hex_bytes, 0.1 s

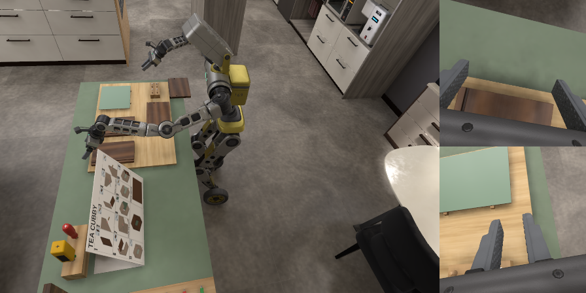R -380 1006 1439, -71 67 -21, -28 0 96, 25. L -559 1077 815, -56 82 -11, -19 0 98, 100. Base. Camera 2019, 8 77 63, 99 -11 0

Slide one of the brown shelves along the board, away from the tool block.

800800800800800800C677E97FE81C800800800168800800800
